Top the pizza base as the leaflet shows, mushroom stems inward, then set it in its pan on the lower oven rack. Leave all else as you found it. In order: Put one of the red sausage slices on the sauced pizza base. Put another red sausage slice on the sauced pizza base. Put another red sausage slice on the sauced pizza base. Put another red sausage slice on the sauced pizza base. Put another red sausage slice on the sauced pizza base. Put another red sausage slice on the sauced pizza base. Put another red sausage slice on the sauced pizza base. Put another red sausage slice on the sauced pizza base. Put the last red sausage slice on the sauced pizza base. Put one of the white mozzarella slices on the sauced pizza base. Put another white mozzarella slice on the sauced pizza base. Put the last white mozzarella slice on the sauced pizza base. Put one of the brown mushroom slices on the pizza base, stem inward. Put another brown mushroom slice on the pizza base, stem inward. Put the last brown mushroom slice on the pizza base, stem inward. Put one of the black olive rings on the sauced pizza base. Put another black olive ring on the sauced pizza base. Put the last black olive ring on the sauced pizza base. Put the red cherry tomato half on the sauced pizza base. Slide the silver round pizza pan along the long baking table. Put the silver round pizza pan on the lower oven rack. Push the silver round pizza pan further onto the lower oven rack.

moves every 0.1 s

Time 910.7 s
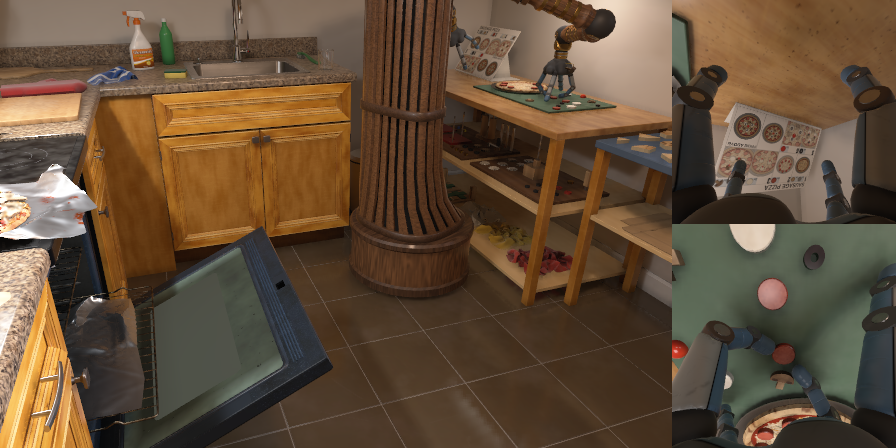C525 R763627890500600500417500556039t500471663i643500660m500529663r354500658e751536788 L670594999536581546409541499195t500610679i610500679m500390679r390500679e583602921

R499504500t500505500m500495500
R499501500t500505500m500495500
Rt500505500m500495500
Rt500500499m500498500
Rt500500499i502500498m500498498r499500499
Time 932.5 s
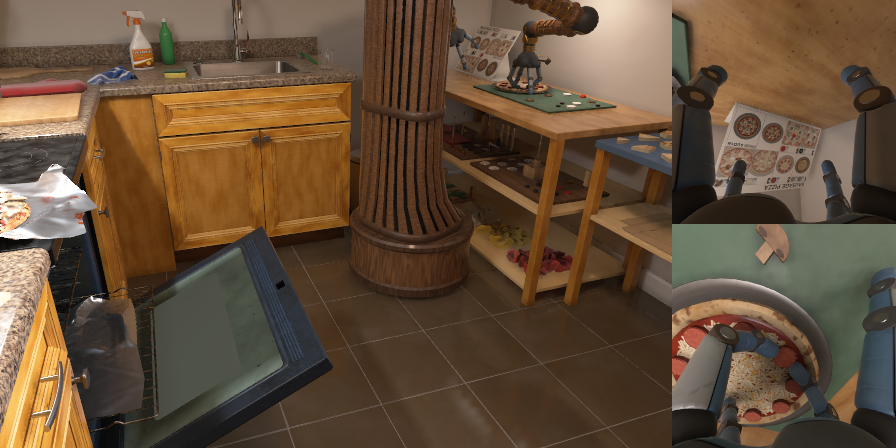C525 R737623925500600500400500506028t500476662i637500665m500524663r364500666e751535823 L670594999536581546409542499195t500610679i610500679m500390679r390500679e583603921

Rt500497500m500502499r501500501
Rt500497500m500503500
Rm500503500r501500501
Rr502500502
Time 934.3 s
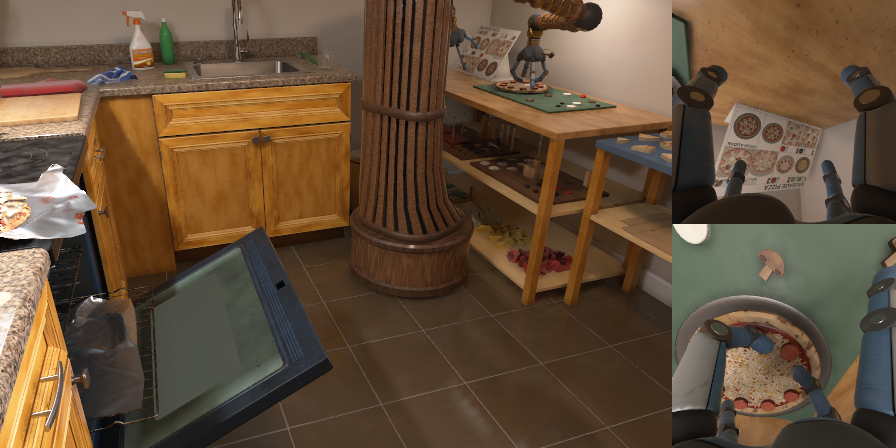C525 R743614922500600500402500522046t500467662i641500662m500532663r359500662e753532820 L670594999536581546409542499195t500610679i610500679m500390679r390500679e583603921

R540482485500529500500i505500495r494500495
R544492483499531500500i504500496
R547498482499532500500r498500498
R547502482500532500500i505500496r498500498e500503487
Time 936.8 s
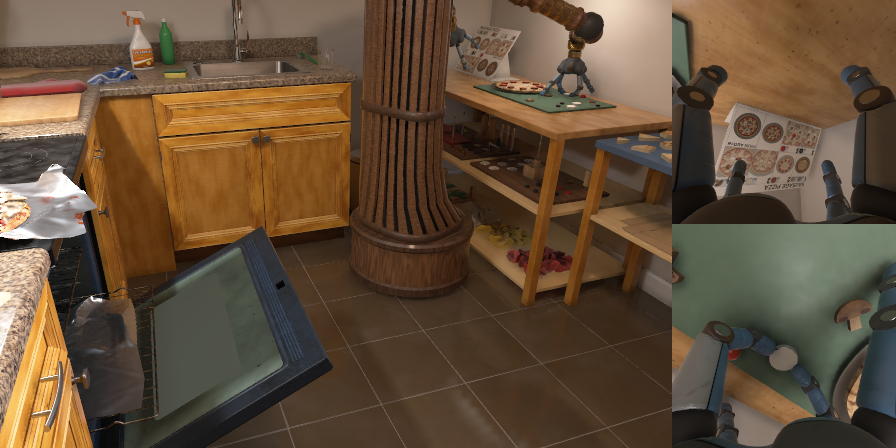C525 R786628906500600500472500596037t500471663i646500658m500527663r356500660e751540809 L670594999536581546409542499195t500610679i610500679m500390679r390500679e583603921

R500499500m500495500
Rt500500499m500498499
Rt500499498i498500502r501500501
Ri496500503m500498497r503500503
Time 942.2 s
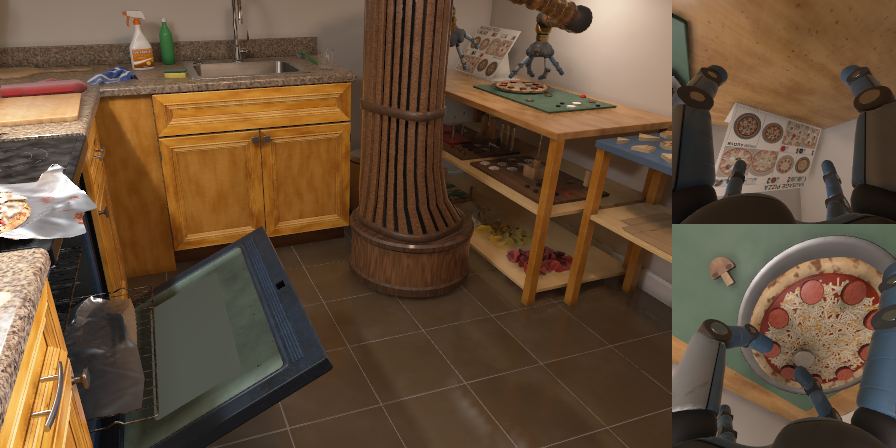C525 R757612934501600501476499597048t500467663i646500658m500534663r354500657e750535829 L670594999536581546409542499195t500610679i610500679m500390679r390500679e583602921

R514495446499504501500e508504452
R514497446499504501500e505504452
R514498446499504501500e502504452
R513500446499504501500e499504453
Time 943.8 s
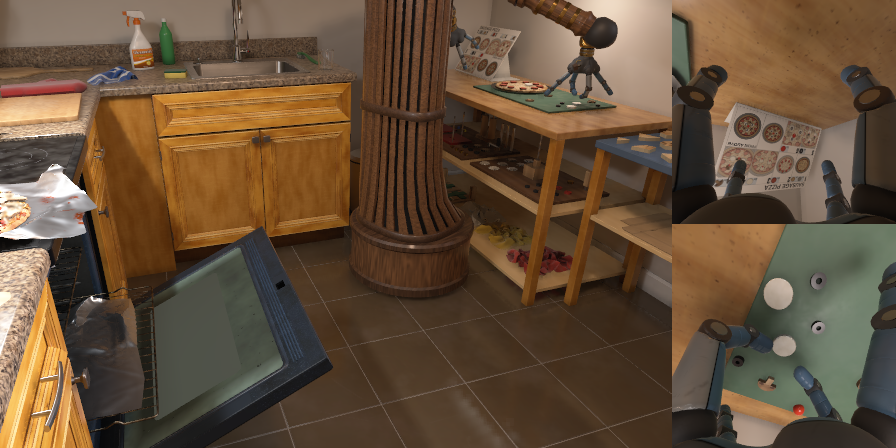C525 R776619856500600500497500600048t500467663i646500658m500534663r354500657e740541759 L670594999536581546409541499195t500610679i610500679m500390679r390500679e583603921

hold
hold
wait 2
R498499501
hold
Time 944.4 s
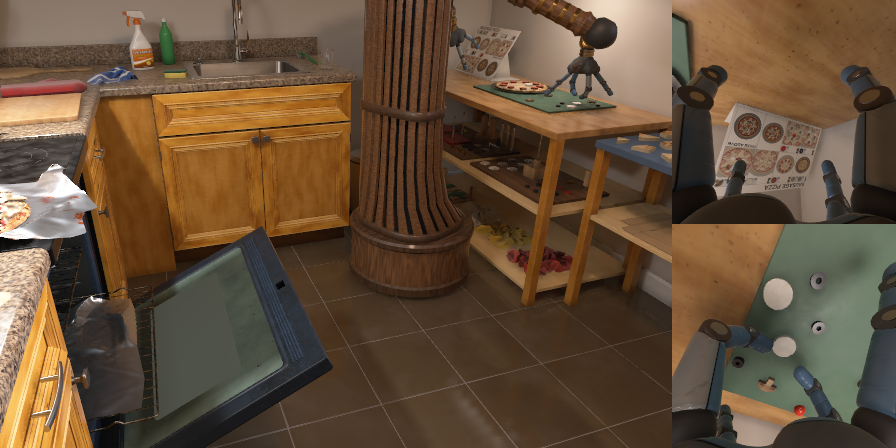C525 R776620856499600500498500600048t500467663i646500658m500534663r354500657e739541759 L670594999536581546409541499195t500610679i610500679m500390679r390500679e583603921

hold
R499498501
hold
hold
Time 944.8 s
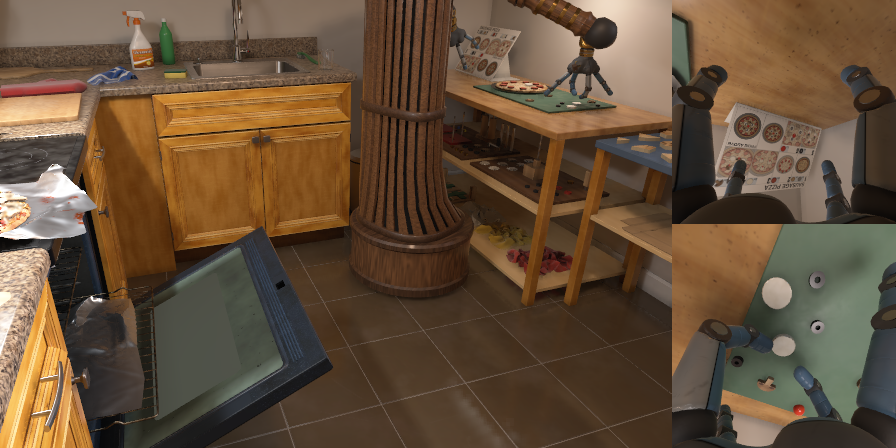C525 R776619857499600500498500600048t500467663i646500658m500534663r354500657e740541759 L670594999536581546409541499195t500610679i610500679m500390679r390500679e583603921

R499507500
R499516501
R499517501
R499513500t500502500m500497500
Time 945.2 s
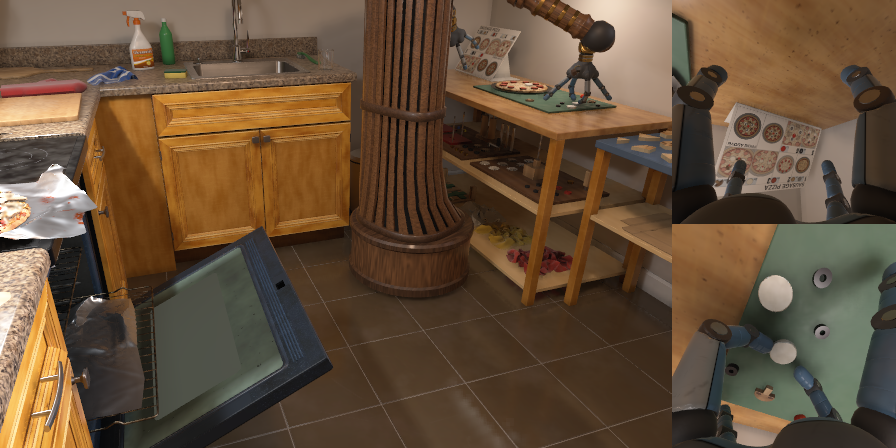C525 R777626857499600500498500600048t500467663i646500658m500534663r354500657e739544760 L670594999536581546409541499195t500610679i610500679m500390679r390500679e583603921

R498508500t500504500m500495500
R498504500m500495500
R499501499m500495500
Rt500505500m500495500
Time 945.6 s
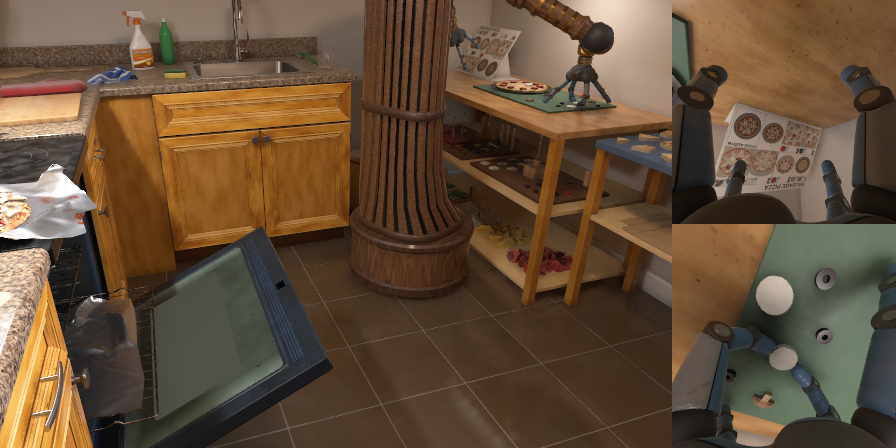C525 R776628857499600500498500600038t500471663i646500658m500528663r354500657e738545760 L670594999536581546409541499195t500610679i610500679m500390679r390500679e583603921

Rt500506500m500495500
Rt500503500m500495500
Rt500501498i498500501m500498498r502500502
Ri495500504r504500504
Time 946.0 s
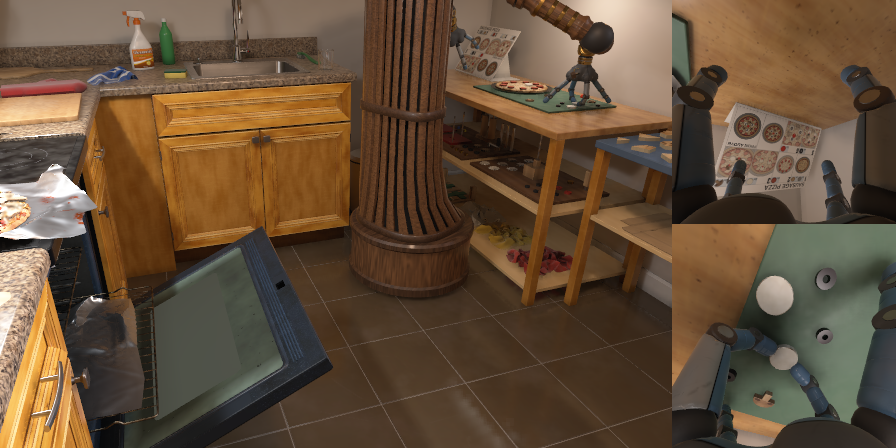C525 R776628857499600500498500600034t500473663i644500659m500526663r355500658e738545760 L670594999536581546409541499195t500610679i610500679m500390679r390500679e583603921

Ri494500505
hold
R499498500i496500503m500498499r502500502
R499492500
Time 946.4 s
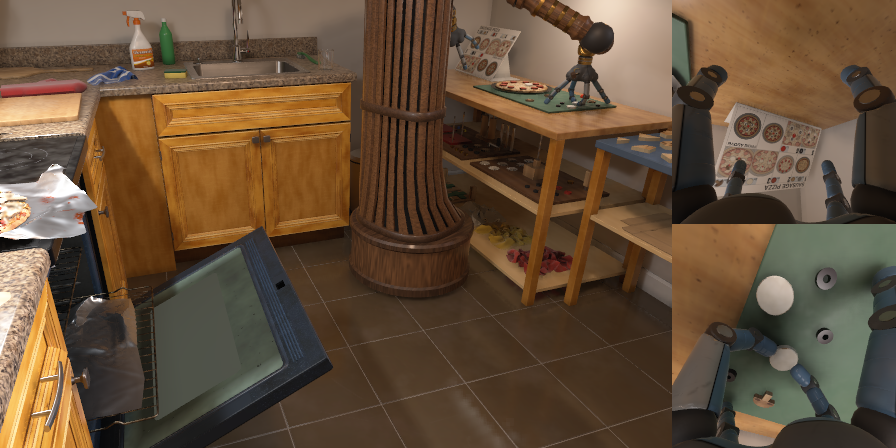C525 R776627857499600500498500600034t500473663i638500664m500526663r358500661e738545760 L670594999536581546409541499195t500610679i610500679m500390679r390500679e583603921

R498484502
R493475512e509489508
R488470524e514487517
R484473535t500501500i499500501
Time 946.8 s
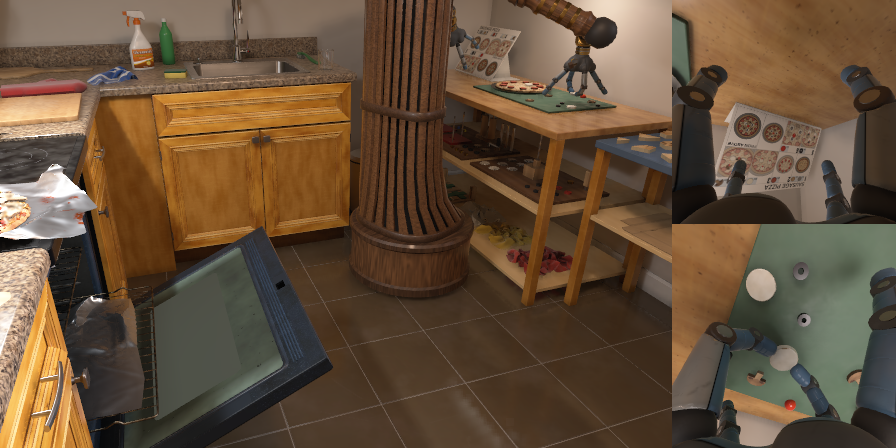C525 R774617864500600500498500600034t500473663i637500664m500526663r360500663e741541763 L670594999536581546409541499195t500610679i610500679m500390679r390500679e583602921

R480480542
R478485545
R478489545e512498541
R478491545e511498542
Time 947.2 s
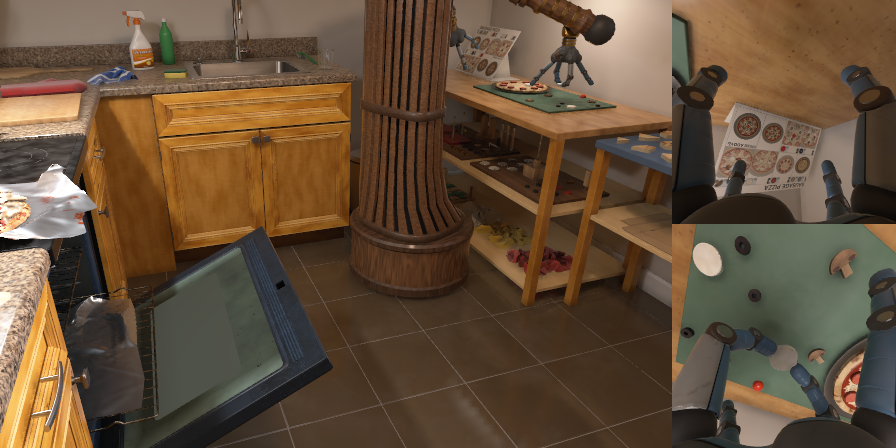C525 R765611884500600500498500600034t500473663i636500665m500526663r360500663e747540779 L670594999536581546409541499195t500610679i610500679m500390679r390500679e583602921

R478492545e508500544
R477494546e506501545
R477496547e504500546
R477498546e502500547
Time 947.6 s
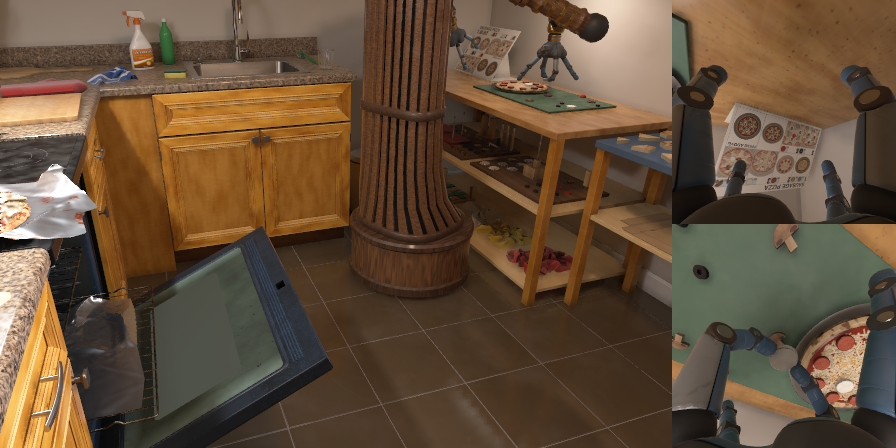C525 R755609905499600499498501600034t500473663i636500665m500526663r360500663e751540798 L670594999536581546409541499195t500610679i610500679m500390679r390500679e583603921

R478498546
R478499546
R477501546
R477503546e493498547
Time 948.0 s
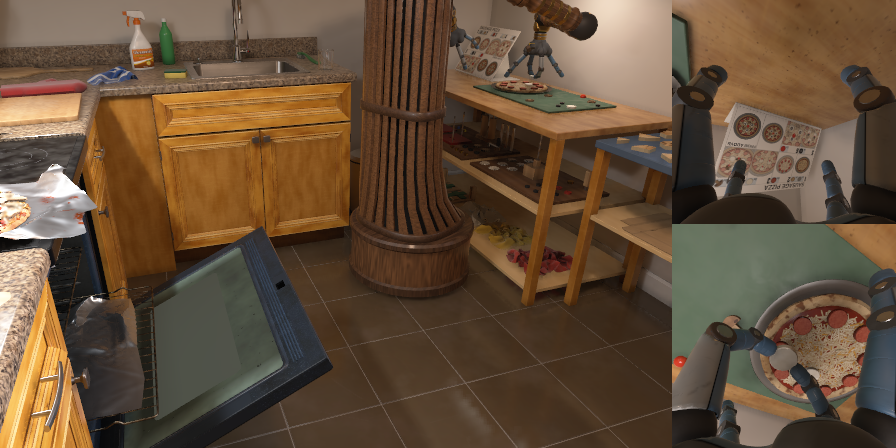C525 R746609926499600499498501600034t500473663i636500665m500526663r360500663e750540819 L670594999536581546409541499195t500610679i610500679m500390679r390500679e583603921

R478505545e491497547
R479507545e487500546
R479510543e485501545
R481513538e484501539
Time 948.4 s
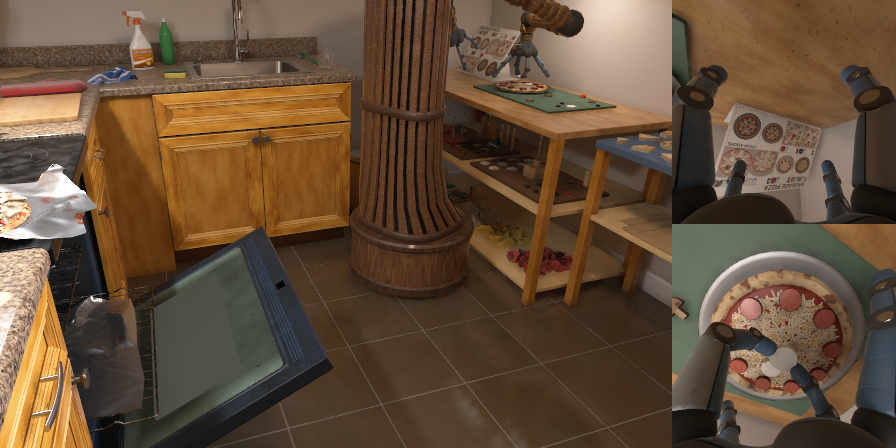C525 R737614946499600499498501600034t500473663i636500665m500526663r360500663e745539840 L670594999536581546409541499195t500610679i610500679m500390679r390500679e583603921

R485515530
R490517519501500498500
R495518510501499496500
R498514503502499496500
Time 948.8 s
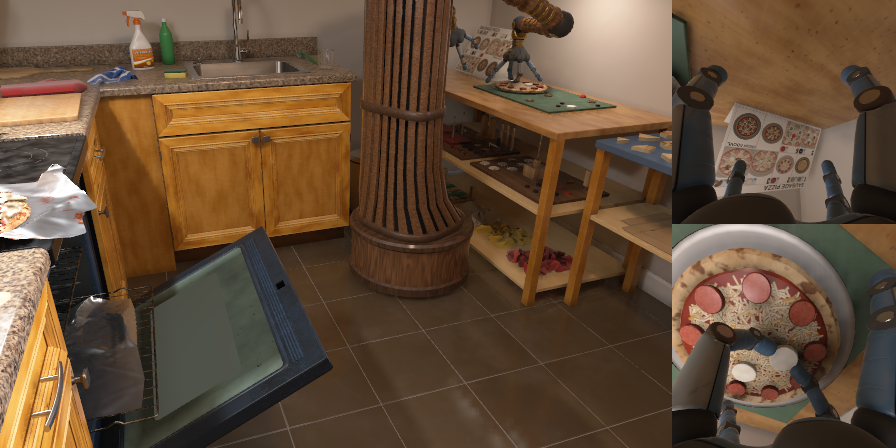C525 R734621954502600499497501600034t500473663i636500665m500526663r360500663e739541851 L670594999536581546409542499195t500610679i610500679m500390679r390500679e583602921

R500509500502500496500
R500504498t500501500m500499500
R500501499t500499500m500501500r499500500
R500500499500500500500t500498500m500502500
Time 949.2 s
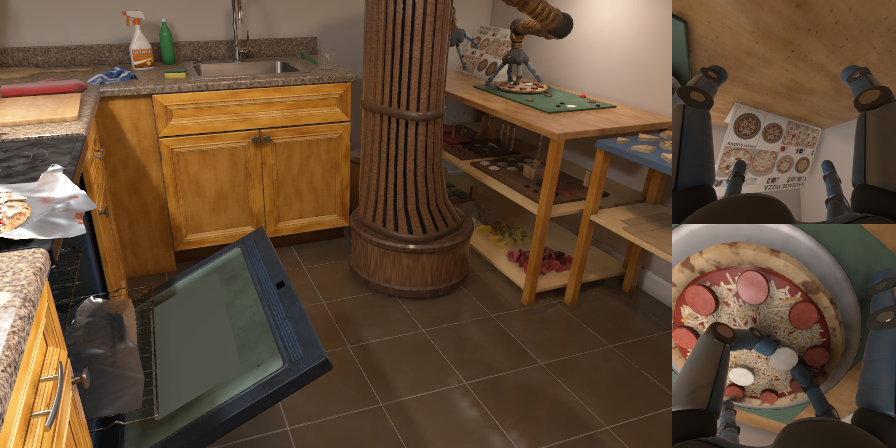C525 R734623954505600500498500600036t500472664i636500665m500527663r360500663e739542850 L670594999536581546409542499195t500610679i610500679m500390679r390500679e583602921

Rt500497500m500502500
Rt500497500m500503500
Ri504500497m500503500r497500498
Ri507500495r496500497
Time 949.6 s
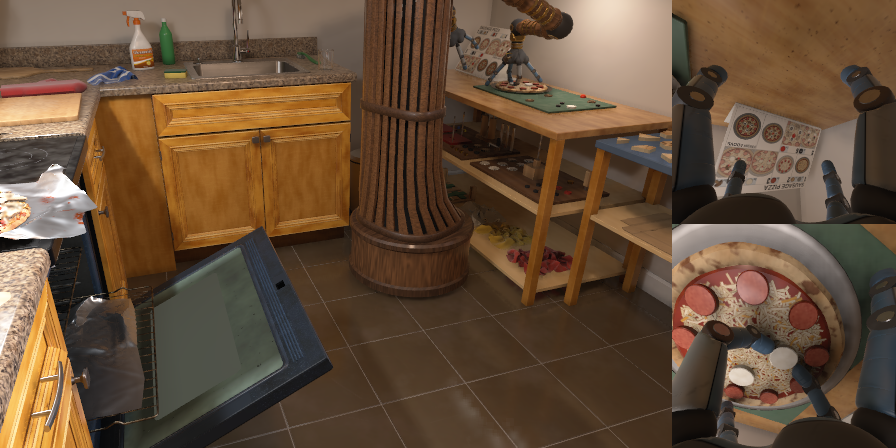C525 R734624954505600500498500600042t500469664i638500664m500530663r358500661e739542850 L670594999536581546409542499195t500610679i610500679m500390679r390500679e583602921

Rt500500499i507500494r496500496
Ri505500496
Ri502500498r497500498
Ri505500496r497500497
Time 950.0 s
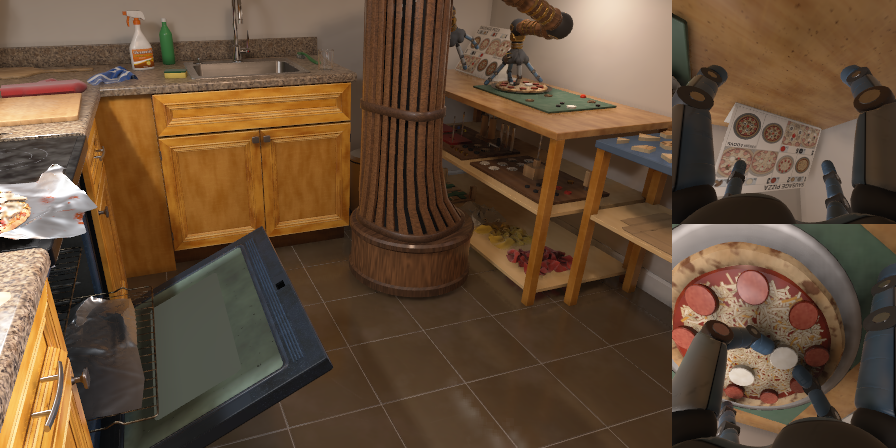C525 R734624954505600500498500600042t500469663i643500660m500531663r357500660e739542850 L670594999536581546409542499195t500610679i610500679m500390679r390500679e583602921

R500499498i503500497r495500496
hold
hold
hold
R500492499500500503500
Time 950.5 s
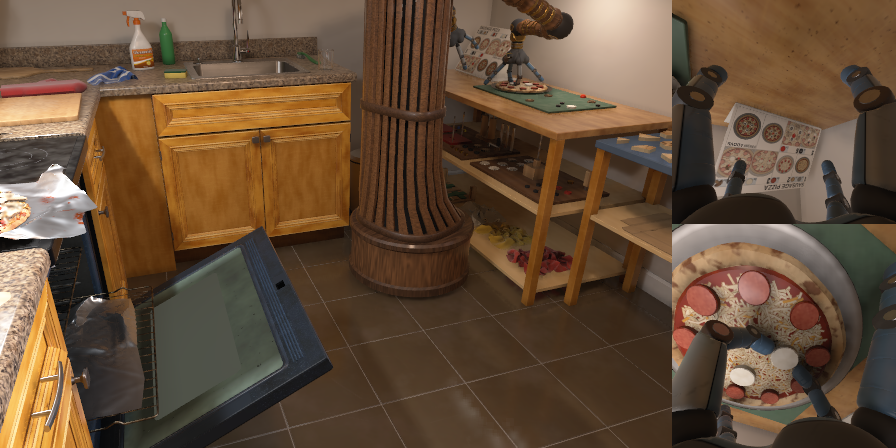C525 R734624954505600500498500600042t500469663i646500658m500531663r354500657e739543850 L670594999536581546409542499195t500610679i610500679m500390679r390500679e583602921

R501483496500500505500t500497500m500503500
R506477483e512492485
R509476467500501502500e517493471
R512480455
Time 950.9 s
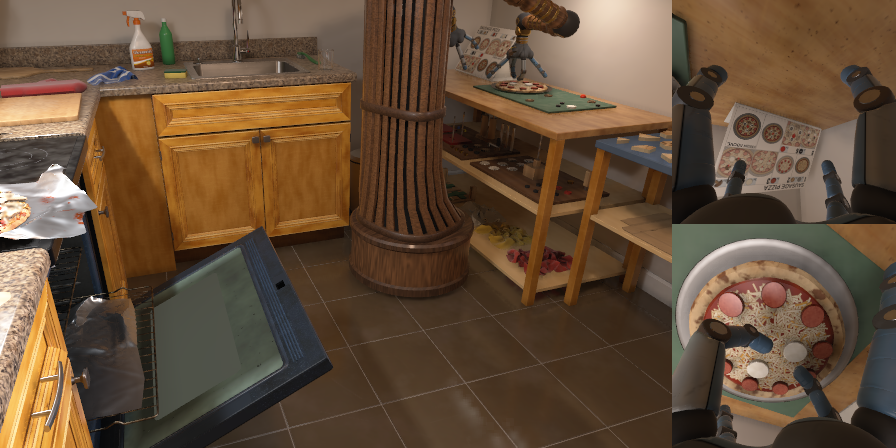C525 R736615947500600500498500600048t500466663i646500657m500533663r354500657e744540842 L670594999536581546409542499195t500610679i610500679m500390679r390500679e583602921

R513487450
R514493447499501500500
R514496447499502500500e509503452
R514498448e507501452
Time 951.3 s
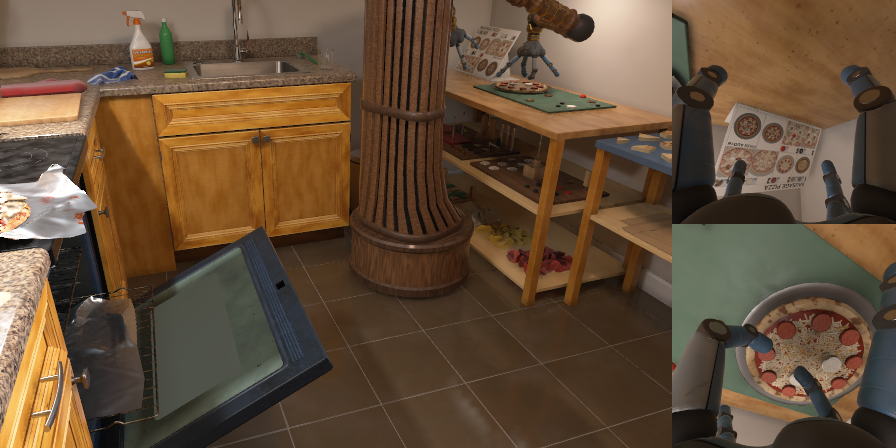C525 R742611924501600501500499600048t500466663i646500657m500534663r354500657e749542819 L670594999536581546409542499195t500610679i610500679m500390679r390500679e583602921

R514498448499501501500e504502453
R513499447e501503452
R514500447499501500500e499502452
R514501447499501500500e496501453
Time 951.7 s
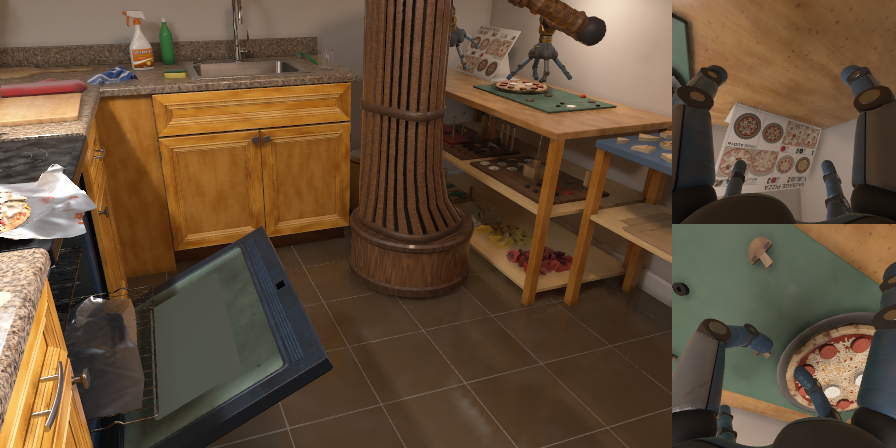C525 R748610901500600501501499600048t500466663i646500657m500534663r354500657e749543796 L670594999536581546409542499195t500610679i610500679m500390679r390500679e583602921

R514501448499502501500e494500453
R513502448e492499454
R513503448499501500500e490498456
R513504448499501500500
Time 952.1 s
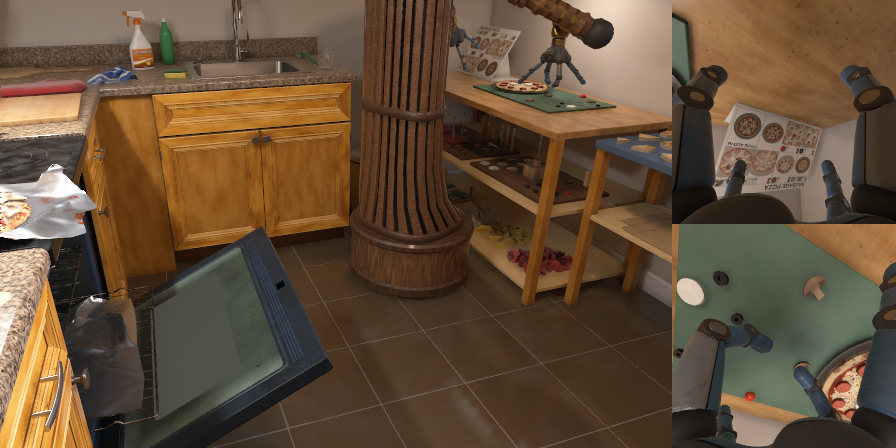C525 R754612878500600501503499600048t500466663i646500657m500534663r354500657e744543773 L670594999536581546409542499195t500610679i610500679m500390679r390500679e583602921

R513504449
R513505449499501500500
R513505450499502500500
R511506455e484494466
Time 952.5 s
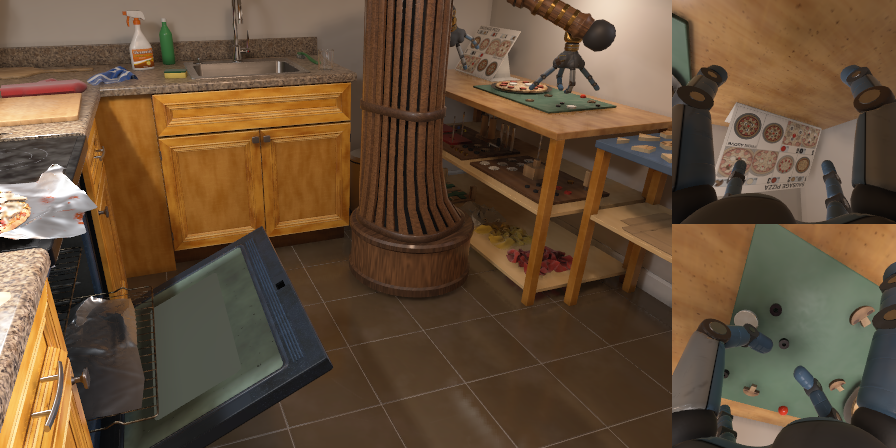C525 R760614855500600501505499600048t500466663i646500657m500534663r354500657e735543753 L670594999536581546409542499195t500610679i610500679m500390679r390500679e583602921

R510507461499501500500
R508509470
R505509479
R502507489
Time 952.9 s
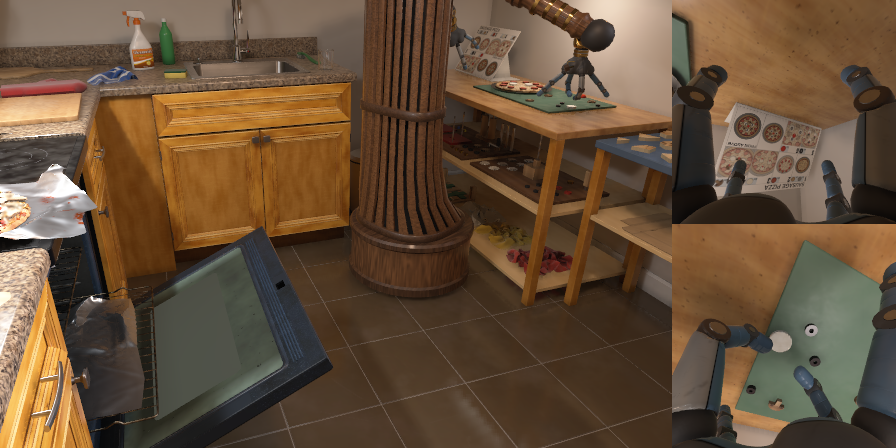C525 R764618841500600501506499600048t500466663i646500657m500534663r354500657e729542743 L670594999536581546409541499195t500610679i610500679m500390679r390500679e583602921

R499504497
hold
hold
hold
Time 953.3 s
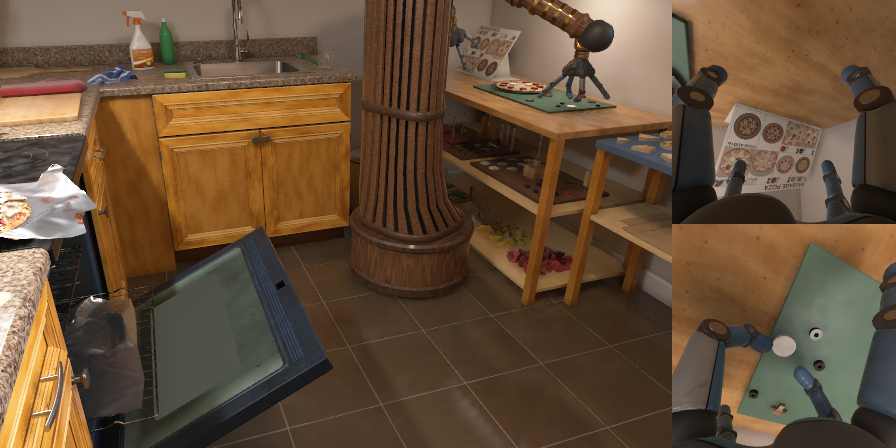C525 R764620840500600500506500600048t500466663i646500657m500534663r354500657e729542742 L670594999536581546409541499195t500610679i610500679m500390679r390500679e583602921

hold
hold
hold
R498499501
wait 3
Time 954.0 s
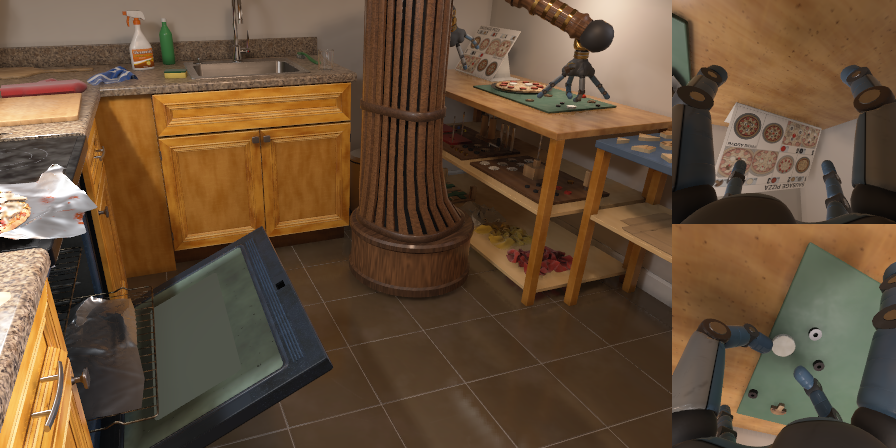C525 R764620841500600500506500600048t500466663i646500657m500534663r354500657e729542743 L670594999536581546409541499195t500610679i610500679m500390679r390500679e583602921

R499507500
R499515500
R498516500
R498513500t500503500m500497500
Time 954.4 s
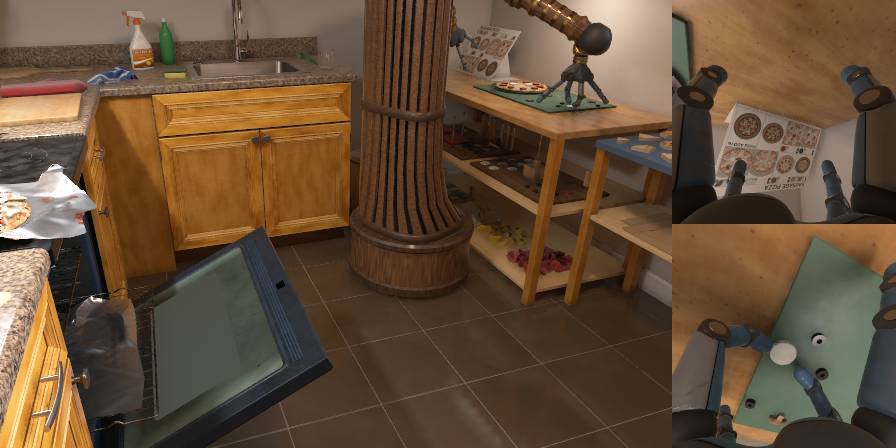C525 R764626841500600500506500600048t500466663i646500657m500534663r354500657e728545743 L670594999536581546409541499195t500610679i610500679m500390679r390500679e583602921

R498508500t500505500m500495500
R499504500m500495500
Rm500495500
R499500500t500502500m500495500
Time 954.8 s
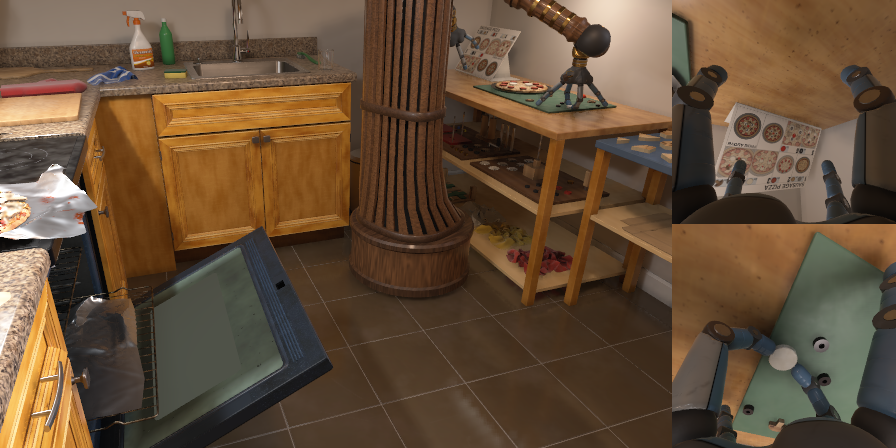C525 R764628841500600500506500600037t500471663i646500657m500528663r354500657e727546744 L670594999536581546409541499195t500610679i610500679m500390679r390500679e583602921

Rt500505500m500495500
Rt500505500m500498500
Rt500501499i498500502m500498498r502500502
Ri495500504r505500504
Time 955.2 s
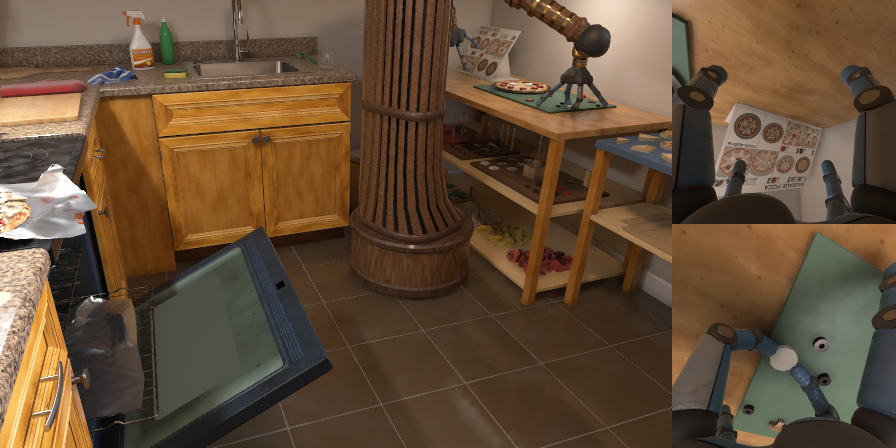C525 R764628841500600500506500600034t500473663i645500658m500527663r354500658e727546744 L670594999536581546409541499195t500610679i610500679m500390679r390500679e583602921

Rt500499499i494500505r505500504
Ri494500505r504500503
R499497500i496500503r504500503
R499492500
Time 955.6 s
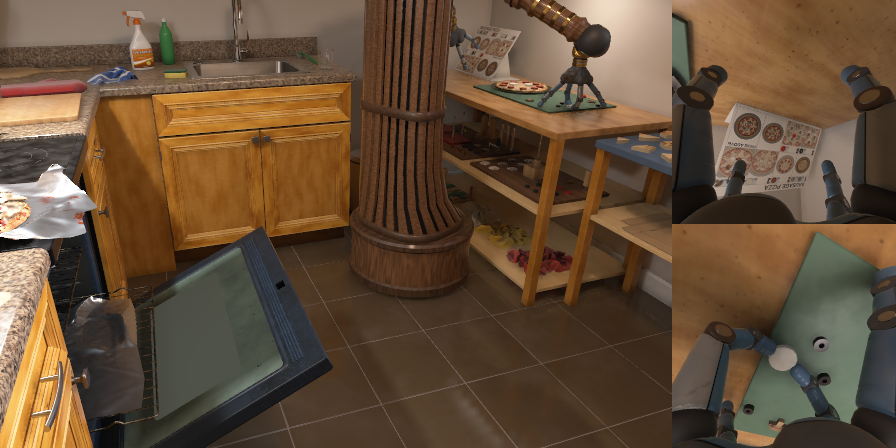C525 R764627841500600500506500600035t500472663i638500664m500526662r361500663e727546744 L670594999536581546409541499195t500610679i610500679m500390679r390500679e583602921

R499485502500499500500
R496475513500496500500t500501499i499500501r502500502e513488508
R491469526500493500500e521486518
R488472538500491500500e525489529
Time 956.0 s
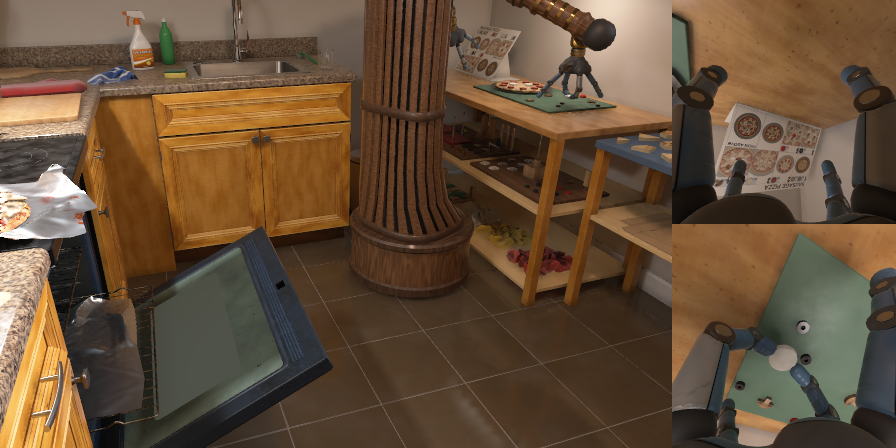C525 R762616849500600500498500600035t500472662i637500665m500526662r363500665e732541747 L670594999536581546409541499195t500610679i610500679m500390679r390500679e583602921

R487479545500490500500
R486485548500490500500
R485489549500490500500
R485491550500490500500
